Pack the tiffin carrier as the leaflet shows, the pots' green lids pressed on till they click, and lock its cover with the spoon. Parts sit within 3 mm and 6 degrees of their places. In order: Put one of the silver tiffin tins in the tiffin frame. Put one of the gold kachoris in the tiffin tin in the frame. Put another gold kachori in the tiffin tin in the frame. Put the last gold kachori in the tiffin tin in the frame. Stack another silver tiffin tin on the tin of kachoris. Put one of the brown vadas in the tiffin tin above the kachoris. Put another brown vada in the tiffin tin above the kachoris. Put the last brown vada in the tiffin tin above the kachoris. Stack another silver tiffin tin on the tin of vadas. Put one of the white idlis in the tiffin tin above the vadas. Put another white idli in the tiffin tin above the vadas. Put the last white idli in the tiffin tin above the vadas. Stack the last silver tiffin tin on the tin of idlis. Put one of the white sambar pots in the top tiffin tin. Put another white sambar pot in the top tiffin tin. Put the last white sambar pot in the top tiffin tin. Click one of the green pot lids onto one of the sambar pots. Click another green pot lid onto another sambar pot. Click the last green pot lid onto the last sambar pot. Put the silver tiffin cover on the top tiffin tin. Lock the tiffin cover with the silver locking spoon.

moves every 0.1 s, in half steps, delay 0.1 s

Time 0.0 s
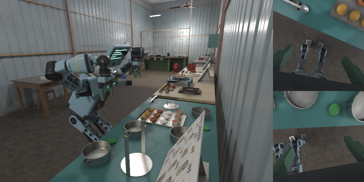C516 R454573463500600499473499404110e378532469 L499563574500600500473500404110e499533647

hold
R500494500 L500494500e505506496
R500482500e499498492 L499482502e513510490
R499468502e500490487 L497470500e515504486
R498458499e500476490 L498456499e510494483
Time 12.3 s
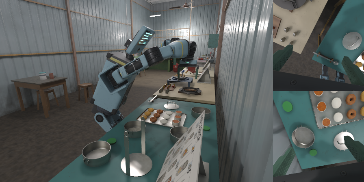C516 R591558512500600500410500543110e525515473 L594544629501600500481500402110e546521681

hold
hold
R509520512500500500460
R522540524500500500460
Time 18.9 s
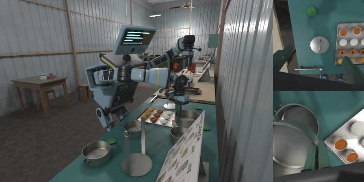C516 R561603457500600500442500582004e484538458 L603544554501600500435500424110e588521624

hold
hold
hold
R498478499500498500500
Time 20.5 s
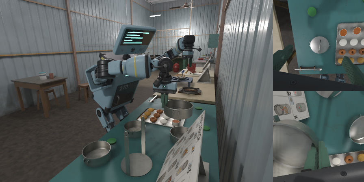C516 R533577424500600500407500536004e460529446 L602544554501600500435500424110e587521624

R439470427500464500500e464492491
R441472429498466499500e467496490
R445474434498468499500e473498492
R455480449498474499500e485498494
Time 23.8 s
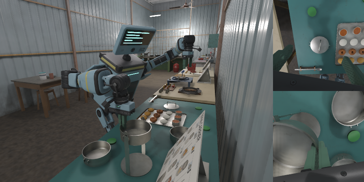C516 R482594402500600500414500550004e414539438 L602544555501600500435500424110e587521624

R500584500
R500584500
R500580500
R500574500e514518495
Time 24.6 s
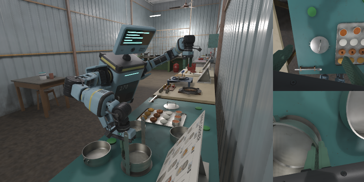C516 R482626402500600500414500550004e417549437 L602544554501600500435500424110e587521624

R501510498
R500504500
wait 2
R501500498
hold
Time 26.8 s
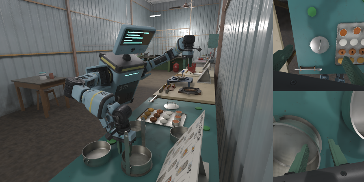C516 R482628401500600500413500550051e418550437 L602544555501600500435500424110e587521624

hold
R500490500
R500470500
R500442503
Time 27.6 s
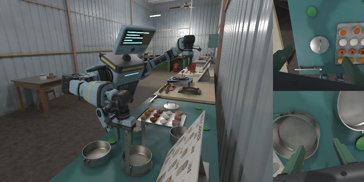C516 R482609404500600500412500548062e414545438 L602544555501600500435500424110e587521624

R518456573504480498500e491482506
R521486588506476499500
R524504595506474499500
R526516599506472499500
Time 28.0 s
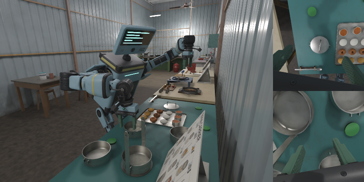C516 R487601420501600503406500533062e412541439 L602544555501600500435500424110e587521624

R525522601507472498500
R526524599508472499500e522498497
R524524598507472500500e531494496
R524522598506472499500e536498495
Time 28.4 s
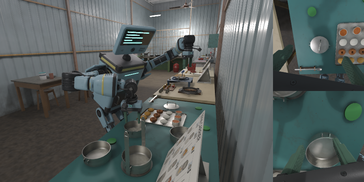C516 R493606442501600508401500512062e415542438 L602544554501600500435500424110e587521624

R523524600507472500500e542500494
R524522598507472500500e551500495
R523524597507472500500e561502498
R523524597507472500500e567504500
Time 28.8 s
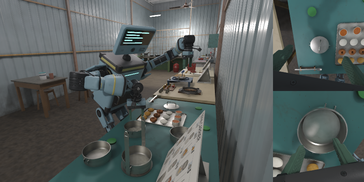C516 R498611464499599512400500491062e425541437 L602544555501600500435500424110e587521624

R524522598506474499500e570502503
R524522598504474501500e578504506
R523522597506472502500e586508512
R521524596506472502500e587510517
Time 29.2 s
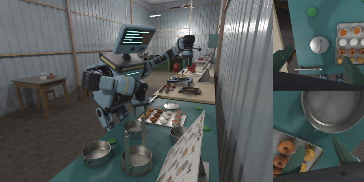C516 R504616486495599515404500470062e441541438 L602544554501600500435500424110e587520624

R522522594506474502500
R520518580504478501500
R514516558504484501500
R510506533503490500500
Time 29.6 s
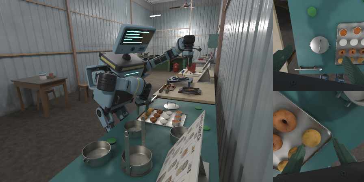C516 R508620505490598517412500453062e460544442 L602544555501600500435500424110e587520624

R502504514
hold
hold
hold
R510508497500500500504
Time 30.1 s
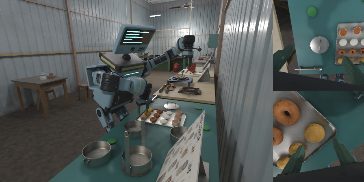C516 R509621508490598518413500451062e464546444 L602544554501600500435500424110e587520624

R515520496
R511534498
R506544499e514522505
R503540500500498500500e510518503
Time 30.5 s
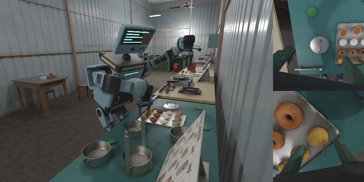C516 R511625507490598518413500451066e465548444 L602544555501600500435500424110e587520624

R500530500e508516503
R500514500500500500500
hold
hold
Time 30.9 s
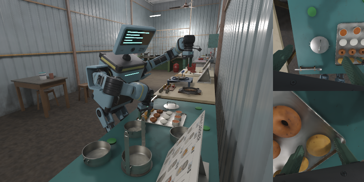C516 R511632507489598518413500450066e467552445 L602544555501600500435500424110e587521624

R500500500500500500483
hold
hold
hold
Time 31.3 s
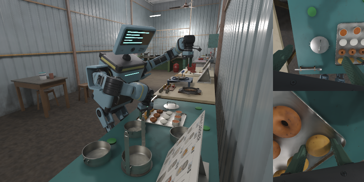C516 R511632507489598518413500450052e467552445 L602544555501600500435500424110e587521624

R500496500500500500496
R498478499500498500500
R496456492500492500500
R488442473500482500496
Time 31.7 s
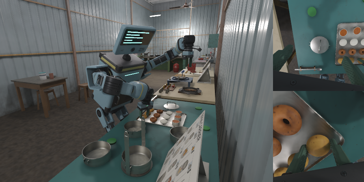C516 R511629507489598518414500449050e467551445 L602544554501600500435500424110e587521624

R479438452500474500509
R468450429500466500500
R463462412502460501500e425476477
R459472407502458501500e423482480
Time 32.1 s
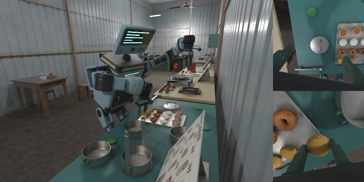C516 R506617495486598515427500431051e456544441 L602544555501600500435500424110e587521624

R459478404500456500500e426492485
R460482403497456500500e431498489
R460484403499458502500e432498491
R460484403500458500500e434500495
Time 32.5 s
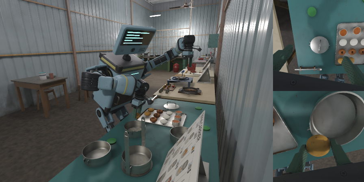C516 R496612473482598510453500412051e440542437 L602544555501600500435500424110e587521624

R461482401498456499500e434498498
R460484403497456500500e442496501
R462484404499458502500
R463484402500458500500
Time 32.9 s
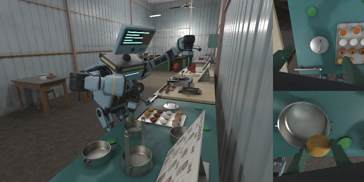C516 R487608452480598504484500401051e425542437 L602544554501600500435500424110e587521624

R461484401500456500500
R461482401498456499500
R463482402498458499500
R467482400497458500500e472496504
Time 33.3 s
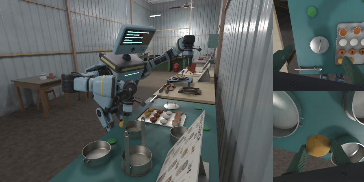C516 R478605431480598497516501401051e414543438 L602544554501600500435500424110e587521624

R475482399497460500500
R492480397498464499500
R509480397500470500500
R537480408499480502500
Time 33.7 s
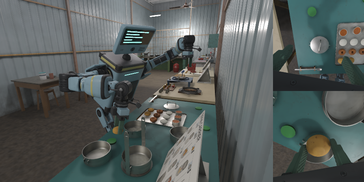C516 R474601408482598492543501410051e411543439 L602544555501600500435500424110e587520624

R557488420497488500500e583486489
R562508437e585494493
R553532452e575508496
R537562468
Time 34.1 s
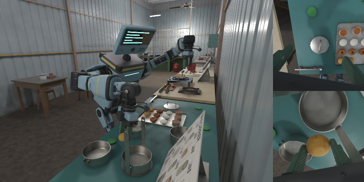C516 R484600392481598490550501413051e426541437 L603544555501600500435500424110e587521624

R524580481
R513574492
R507552498
R504526501
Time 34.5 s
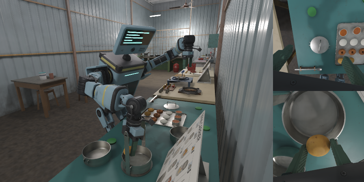C516 R488615388481598490550501413051e435547436 L602544554501600500435500424110e587521624

hold
hold
hold
R500520500
R502540501501500498500
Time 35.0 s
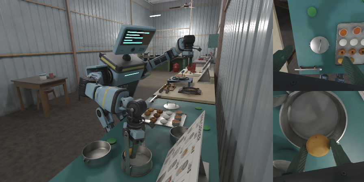C516 R489617388482598490550500414051e436549436 L602544555501600500435500424110e587521624

R502552501
R500552500e510516500
R500544500
R500530500
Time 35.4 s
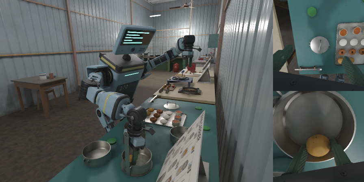C516 R489628389482598490550500414051e437553436 L602544554501600500435500424110e587521624

R500516500
R500506500
R500504500500500500507
hold
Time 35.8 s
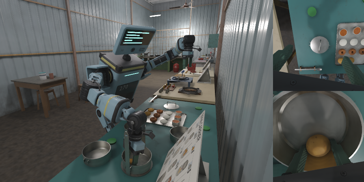C516 R489632389482598490550500414050e438555436 L602544555501600500435500424110e587521624

hold
hold
R500500500
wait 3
R500500500500500500510
hold
hold
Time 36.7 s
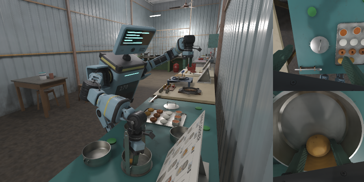C516 R489631389482598490550500414058e438555436 L602544555501600500435500424110e587521624

hold
R500492500
R500472500
R498452499
R497444500
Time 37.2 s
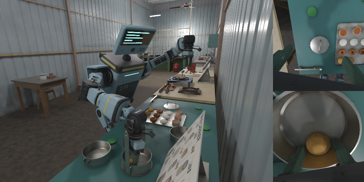C516 R489629389482598490550500414060e437553436 L602544554501600500435500424110e587521624

R489450512
R470464530
R451478549e424480501
R437490565e408486506
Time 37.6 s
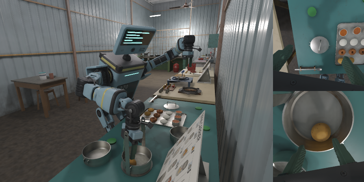C516 R486618392483598490550500414060e430549436 L603544555501600500435500424110e587521624

R440496580501496498500e407496511
R462500594504492498500
R489500602504488498500
R509500604505486496500
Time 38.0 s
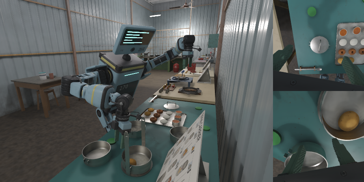C516 R475617408484598489553499415060e412547438 L602544554501600500435500424110e587521624

R525500604506484495500
R536500602506482495500e515494496
R540500600506482495500e529490494
R541500598508482493500e532494494
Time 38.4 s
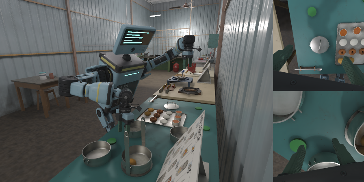C516 R480616431489599491563500422060e410547438 L602544555501600500435500424110e587521624

R541500598508482493500e538496493
R541498598506482495500e546496492
R543498597506480495500e555492493
R541498598506480495500
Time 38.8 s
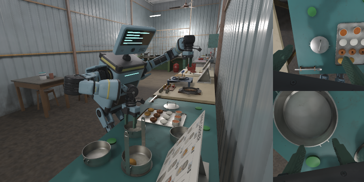C516 R489616452495600494573500431060e419546437 L602544555501600500435500424110e587521624

R541500598508482496500
R541500598509482494500
R540498597509482494500e575494506
R540498597506482495500e584492511
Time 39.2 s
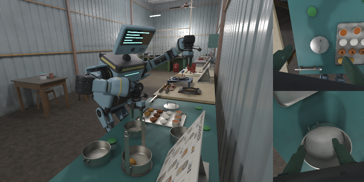C516 R499616474499600499582500443060e434545436 L602544554501600500435500424110e587521624

R540500597506482495500e588498516
R540500597508482496500e589504521
R543496597508482496500e588504526
R541500598510482497500e591506535
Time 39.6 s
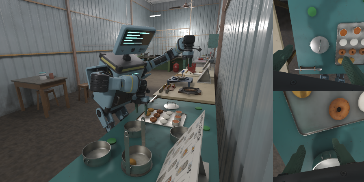C516 R508615496503600504589499455060e453544440 L602544555501600500435500424110e587521624

R541506596510482497500
R539514592508482496500
R532522581507484498500
R523528552504488498500
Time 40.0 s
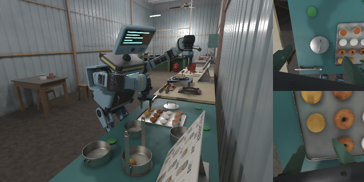C516 R517617517504599511595500467060e473547448 L602544555501600500435500424110e587521624

R512528527504492498500
R503516510
hold
hold
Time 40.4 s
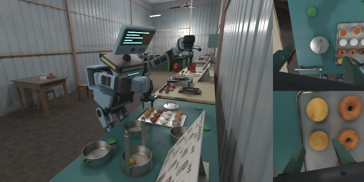C516 R520622525504599514596500474060e479552453 L602544554501600500435500424110e587521624

hold
R500524500500500500506
R498546499e505520504
R498550499
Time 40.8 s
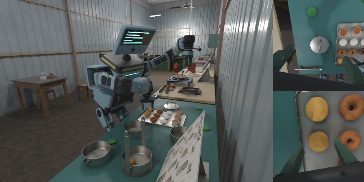C516 R520626525504599513596500474066e479553453 L602544555501600500435500424110e587521624

R501540498
R500524500
R500508500
hold
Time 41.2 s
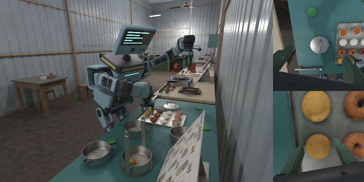C516 R520633525504599514596500474066e480557453 L602544555501600500435500424110e587521624

hold
R500500500500500500483
hold
hold
hold
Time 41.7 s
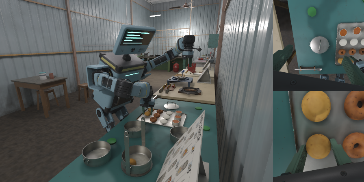C516 R520633525504599514596500474052e480557453 L602544555501600500435500424110e587521624

R500486500500504500500
R500460497500510500500
R497436488500518500500
R487422470500528500500
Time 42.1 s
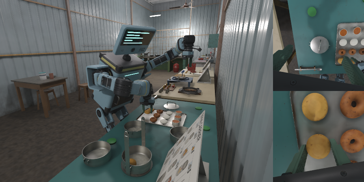C516 R520627524505599513595500468051e479555453 L602544555501600500435500424110e587521624

R478426446500538500500
R469444424500544500500e416460455
R463466410500546500500e402472457
R460484403499544502500e392490457
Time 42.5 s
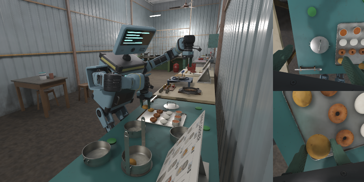C516 R514612511509599511581499442051e467546445 L602544555501600500435500424110e587521624

R460496400499542502500e389498465
R459500397500542500500
R459496397500542500500
R458498399500542500500
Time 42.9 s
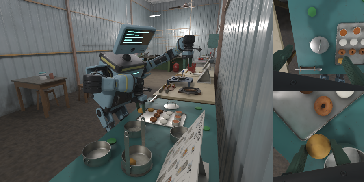C516 R505611488512599508558500419051e442545437 L602544554501600500435500424110e587520624

R461498398500542500500
R461500398499542502500
R460498400499542502500
R460498400500542500500e425502514
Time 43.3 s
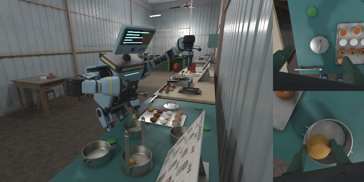C516 R496611466513599504529500404051e419548437 L602544554501600500435500424110e587521624

R459498397500542500500e431500516
R459498397498542499500
R459496397498542499500
R459498397500542500500
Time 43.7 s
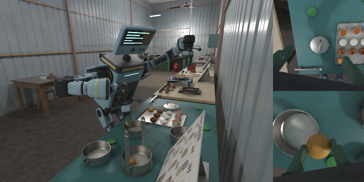C516 R486611443515599500497500400051e403549440 L602544555501600500435500424110e587521624

R462498397499542502500
R466498395499542502500
R480498393500538500500
R503498392500534500500e528490489
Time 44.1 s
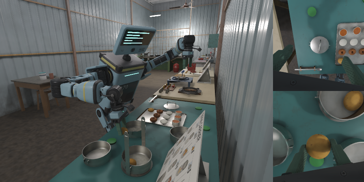C516 R478610420513599495466500406051e397551443 L602544555501600500435500424110e587521624

R533498400498528499500e561486478
R560496413497518500500e584488475
R581500428499508502500e602490477
R595500439
